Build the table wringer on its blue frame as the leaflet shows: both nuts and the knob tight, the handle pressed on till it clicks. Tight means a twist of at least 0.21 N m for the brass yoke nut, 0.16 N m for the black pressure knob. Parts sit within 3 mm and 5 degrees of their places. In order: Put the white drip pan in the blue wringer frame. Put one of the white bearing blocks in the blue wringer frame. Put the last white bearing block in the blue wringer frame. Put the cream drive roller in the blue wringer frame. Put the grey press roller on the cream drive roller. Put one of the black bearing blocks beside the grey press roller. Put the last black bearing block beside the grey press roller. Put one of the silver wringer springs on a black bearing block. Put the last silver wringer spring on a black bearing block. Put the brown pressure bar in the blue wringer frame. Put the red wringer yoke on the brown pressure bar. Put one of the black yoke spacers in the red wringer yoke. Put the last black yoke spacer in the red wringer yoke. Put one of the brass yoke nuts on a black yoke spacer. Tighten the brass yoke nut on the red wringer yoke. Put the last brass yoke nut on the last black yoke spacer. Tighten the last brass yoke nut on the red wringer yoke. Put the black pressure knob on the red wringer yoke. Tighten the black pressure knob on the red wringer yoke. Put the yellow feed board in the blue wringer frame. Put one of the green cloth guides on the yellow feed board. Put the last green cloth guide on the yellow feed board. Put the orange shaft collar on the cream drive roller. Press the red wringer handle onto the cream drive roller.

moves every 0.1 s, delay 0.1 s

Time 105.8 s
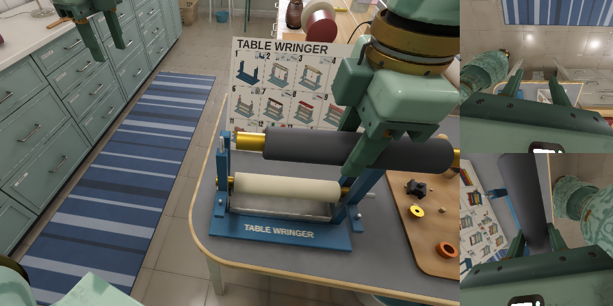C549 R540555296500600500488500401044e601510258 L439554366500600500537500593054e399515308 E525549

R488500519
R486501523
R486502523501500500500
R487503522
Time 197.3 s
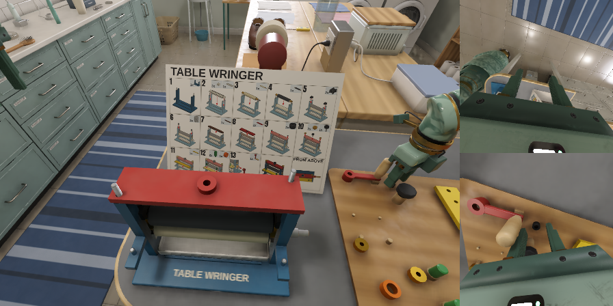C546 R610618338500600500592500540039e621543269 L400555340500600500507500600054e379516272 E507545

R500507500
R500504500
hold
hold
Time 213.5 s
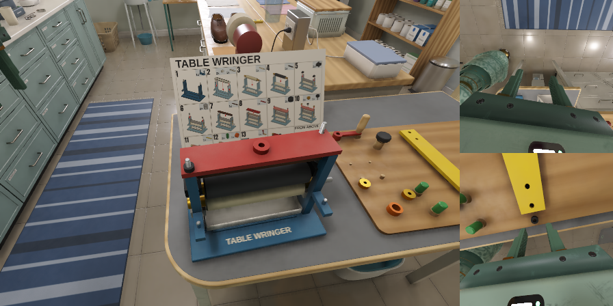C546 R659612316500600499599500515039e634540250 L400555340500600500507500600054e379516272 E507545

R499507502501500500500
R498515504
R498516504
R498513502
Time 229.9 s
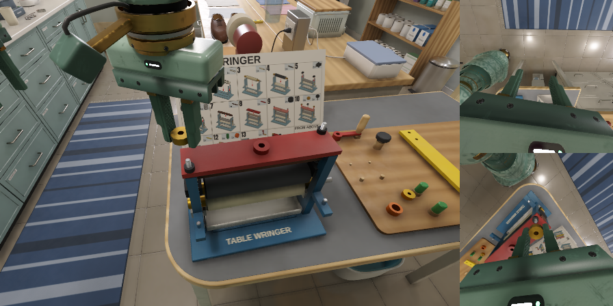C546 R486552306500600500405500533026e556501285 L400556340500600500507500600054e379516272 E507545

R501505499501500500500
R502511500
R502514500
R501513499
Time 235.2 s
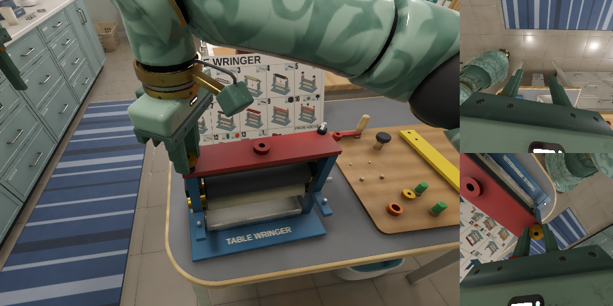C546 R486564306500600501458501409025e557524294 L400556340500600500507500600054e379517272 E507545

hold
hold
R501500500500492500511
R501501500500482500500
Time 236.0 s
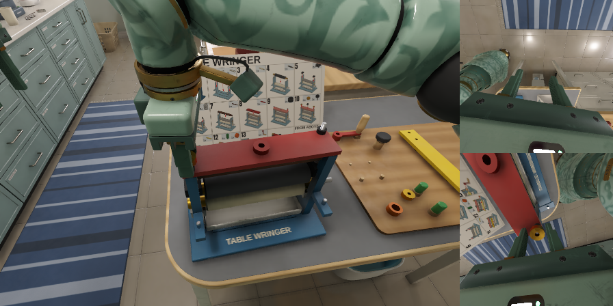C546 R487564306500600501521501402036e557520293 L400556340500600500507500600054e379517272 E507545

R500500499500450499500
R501500499500450500500
R500499499500450500500
R500499500500450500500
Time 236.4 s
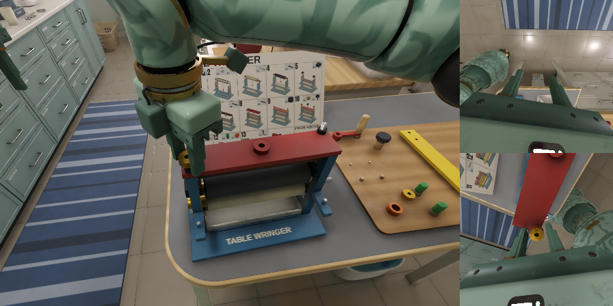C546 R487564306500600501584501445036e558516292 L400556340500600500507500600054e379517272 E507545

R500499500500450499500e499497499
R501499500500451499500
R500500499500451500500
R500500499500450500500
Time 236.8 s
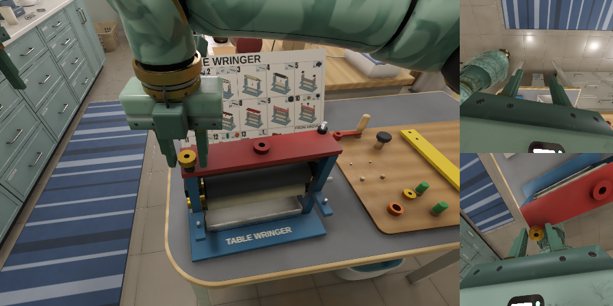C546 R487563305500600501598500518036e558514291 L400555339500600500507500600054e379516272 E507545

R500499499500450500500
R500499500500450500500
R500499500500450500500
R501499499500451500500
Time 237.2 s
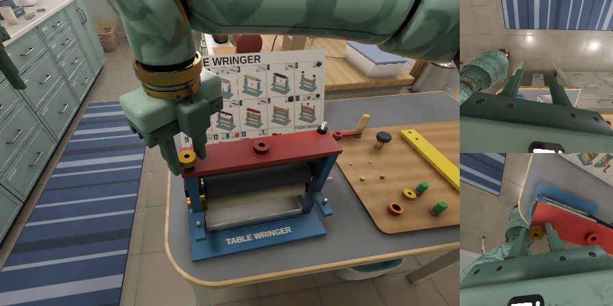C546 R486563305500600501557499582036e557511290 L400555339500600500507500600054e379516272 E507545

R501500499501451500500
R500500499500450500500
R500499500500450499500
R500499500500450499500
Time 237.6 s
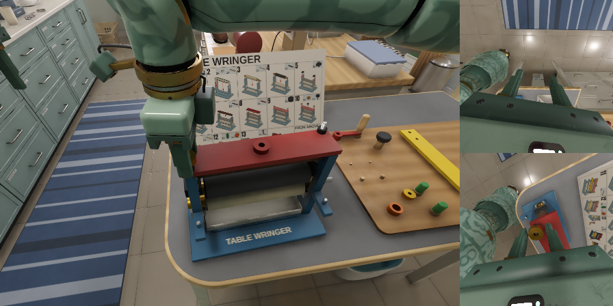C546 R487563305500600501484499599036e557508289 L400555339500600500507500600054e379516272 E507545

R500500499500450500500
R500500499500450500500
R501499500500450499500
R500499500500450499500
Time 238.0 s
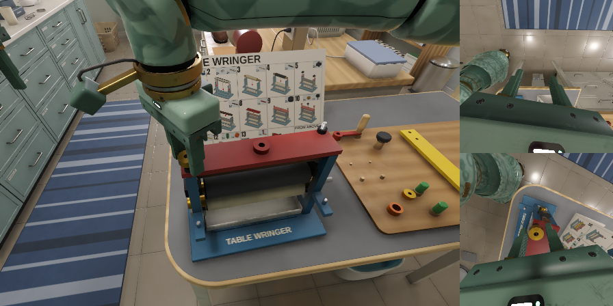C546 R487563306500600501419499559036e557507288 L400555339500600500507500600054e379516272 E507545

R500500499500450500500
R500500499500451500500
R500499499500451499500e499502501
R500499499500454499500
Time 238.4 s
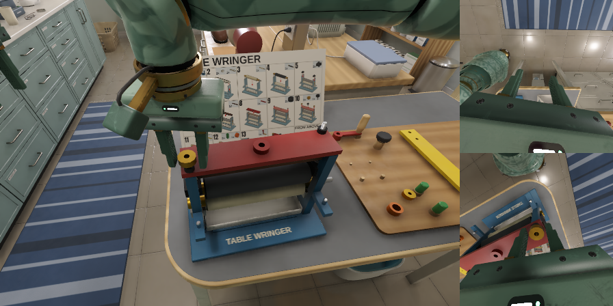C546 R487564305500600501401500487036e557507288 L400555340500600500507500600054e379516272 E507545

R500500500500471500500
hold
R500499499500499500500
R500499499
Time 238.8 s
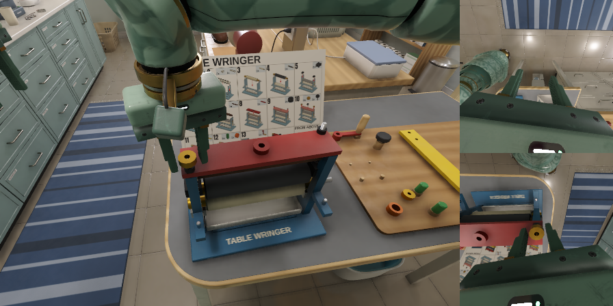C546 R486564306500600501408500462036e557507289 L400556340500600500507500600054e379517272 E507545

R500499499500504500487
R501500500500523500500
R501500500500542500500
R501500500500550501500
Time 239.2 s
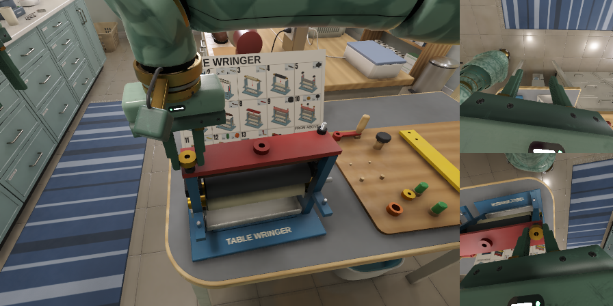C546 R487564306500600501400500494026e557507289 L400556340500600500507500600054e379517272 E507545

R501500500500552501500
R500500500500552500500
R500500500500552500500
R500500500500552501500
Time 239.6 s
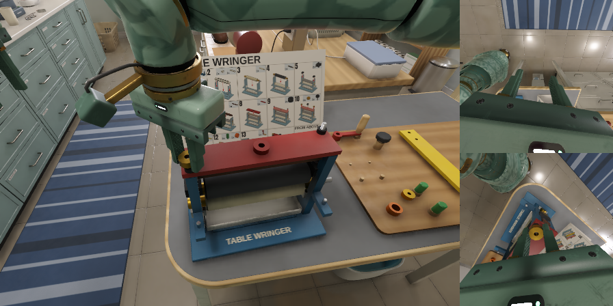C546 R486564306500600501426500568026e557508289 L400556340500600500507500600054e379517272 E507545

R500500500501552501500
R500500500501552501500
R500499500500552501500
R500499500500552501500
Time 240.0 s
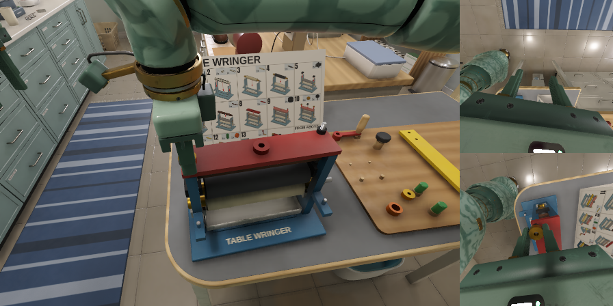C546 R487564306500600501498499600026e558509290 L400556340500600500507500600054e379517272 E507545

R500499500500552500500
R500499501500552500500e501508503
R500499501501552501500
R500499501501552501500
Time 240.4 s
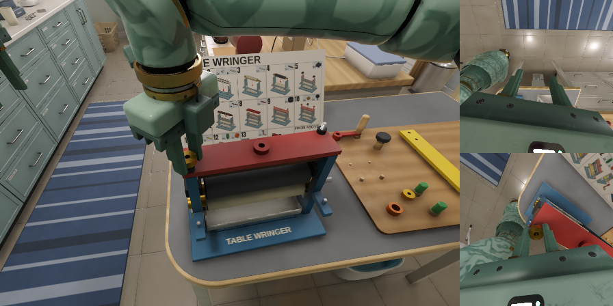C546 R487564305500600501571499571026e558512291 L400556340500600500507500600054e379517272 E507545

R500499501500552501500
R500499501500552501500
R500499501500552500500
R500499501500552500500
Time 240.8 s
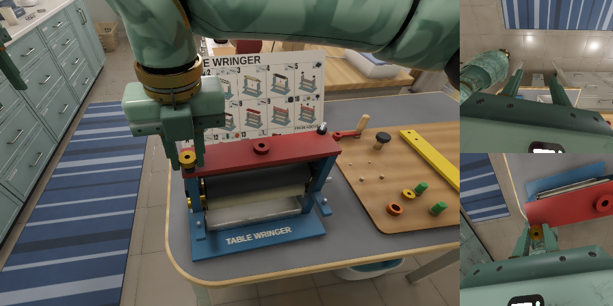C546 R487564305500600501600500498026e558514292 L400556340500600500507500600054e379517272 E507545

R500499501501552501500
R501499501501552501500
R501499501500552500500
R501499501500552500500
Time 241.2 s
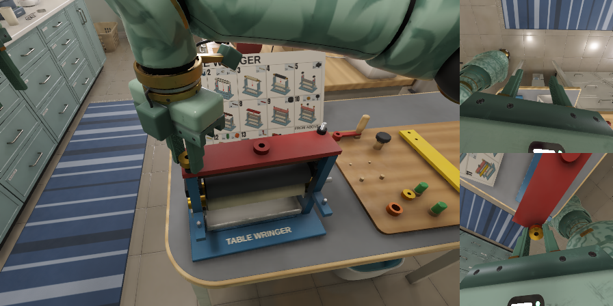C546 R487564305500600501568501427026e558517293 L400556340500600500507500600054e379517272 E507545

R501499501500552501500e501511503
R501499501500552501500
R501499501500552501500
R501499501501552500500
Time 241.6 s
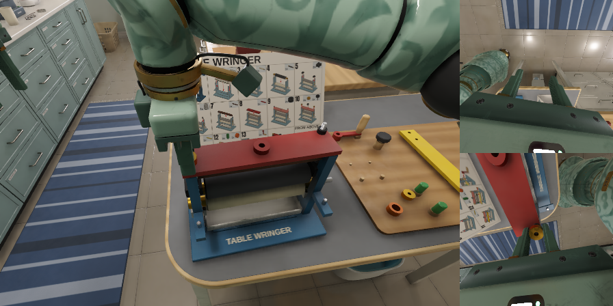C546 R487564306500600501495501400026e557521294 L400556340500600500507500600054e379517272 E507545

R501499501500549500500
R501499500500530501500
R501499500500510500500
hold
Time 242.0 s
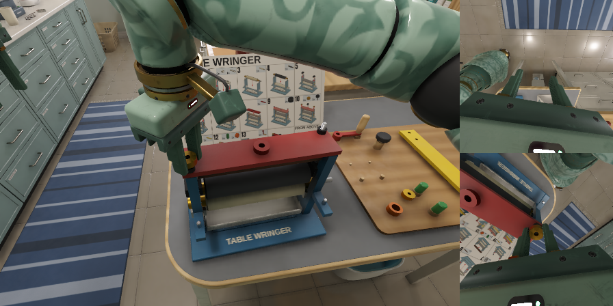C546 R487564305500600501450501413026e557523294 L400556340500600500507500600054e379516272 E507545

hold
R501500500501492500510
R500500500501482500500
R500500500500467500500
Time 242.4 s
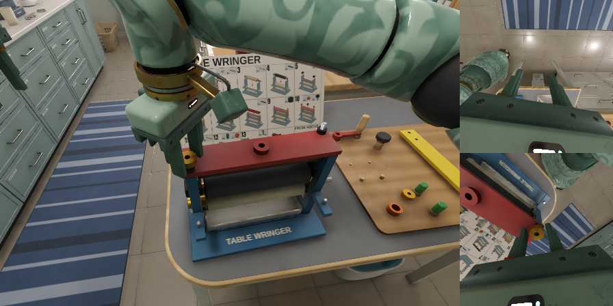C546 R487564306500600501461501408036e557523294 L400556340500600500507500600054e379516272 E507545

R500500499500455499500
R500499499500451499500e502493498
R500499499500450500500
R500499500500450500500
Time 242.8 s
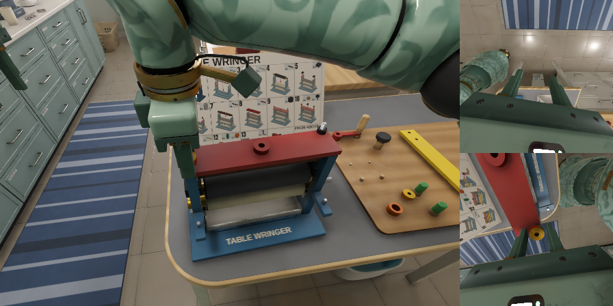C546 R486564306500600501533501405036e558519293 L400556340500600500507500600054e379516272 E507545

R501500499500450499500
R500500499500450499500
R500499499500451500500
R500499499500451500500
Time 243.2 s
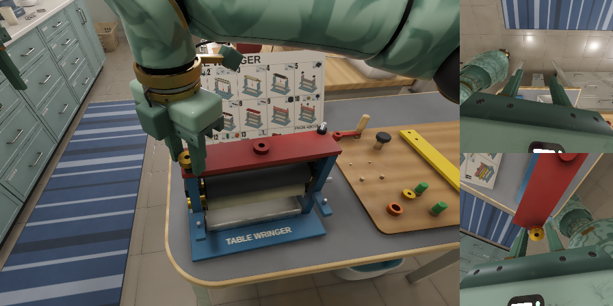C546 R486564305500600501589500455036e558515292 L400556340500600500507500600054e379516272 E507545

R501499500501450500500
R500499500500450500500e501498499
R500499499500450499500
R500500499500450499500
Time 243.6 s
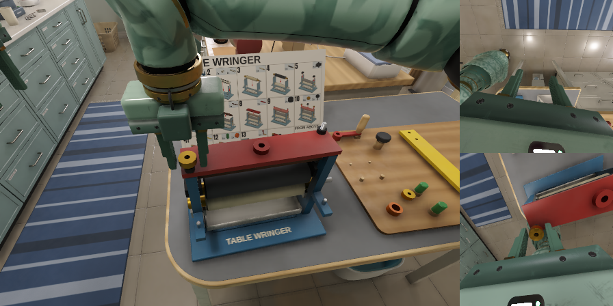C546 R486564306500600501595500530036e557513291 L400556340500600500507500600054e379516272 E507545

R501500499500450500500
R500499499500450500500
R500499500500451500500
R500500500500451500500
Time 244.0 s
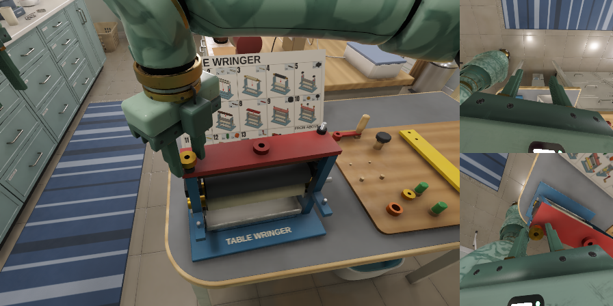C546 R486564306500600501547499588036e557511290 L400556340500600500507500600054e379516272 E507545

R501500500500450500500
R501499500500450500500
R500499499500450499500
R500499499500450499500
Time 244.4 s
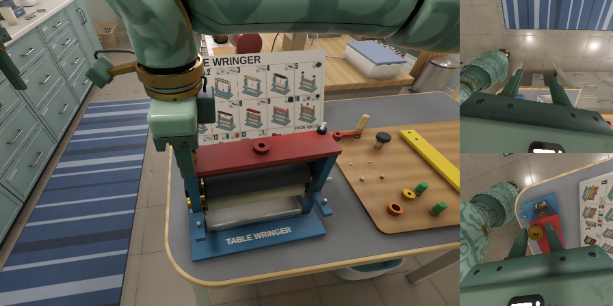C546 R487564306500600501472499596036e557508289 L400556340500600500507500600054e379517272 E507545

R500499499500450500500
R500500500500451500500
R500500500500450500500e500500500
R500499499500450500500
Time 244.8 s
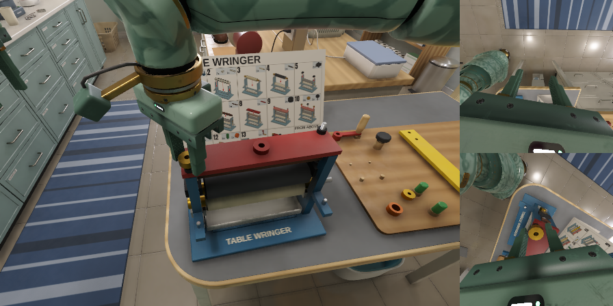C546 R486564306500600501413499549036e557507289 L400556340500600500507500600054e379516272 E507545

R500499499500450499500
R500499499500450499500
R500500499500454500500
R501500500500472500500
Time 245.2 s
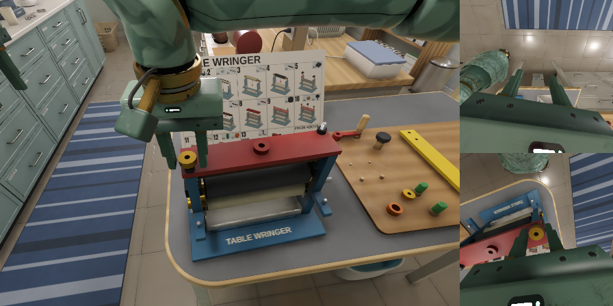C546 R486564306500600501403500477036e557506288 L400556340500600500507500600054e379517272 E507545

R501499500500491500500
hold
hold
R500500499500522500488
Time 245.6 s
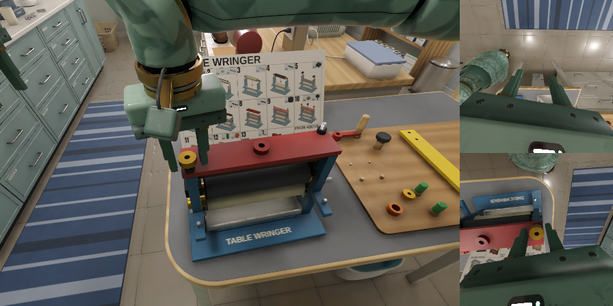C546 R487564306500600501405500469036e557506288 L400556340500600500507500600054e379517272 E507545

R500500499500544500500
R500500499500551500500
R500500499500551500500e501505502
R500500499500551501500
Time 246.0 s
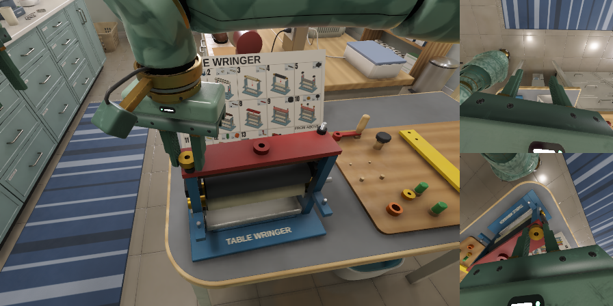C546 R487564306500600501408500540026e557507289 L400556340500600500507500600054e379516272 E507545

R500500500500551501496
R500499500500552500500
R500499500501552500500
R500499500501551501500
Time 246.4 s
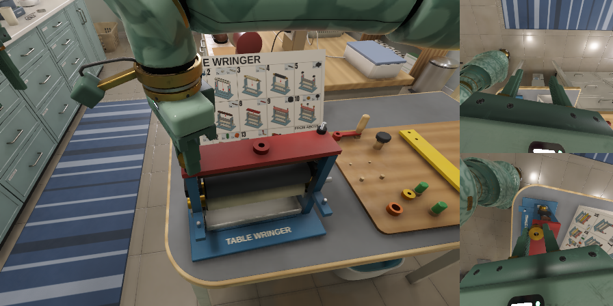C546 R487564305500600501464499593026e557508289 L400555340500600500507500600054e379516272 E507545

R500499500500551501500
R500499500500551501500e502507503
R500499500500551501500
R500499500500551500500
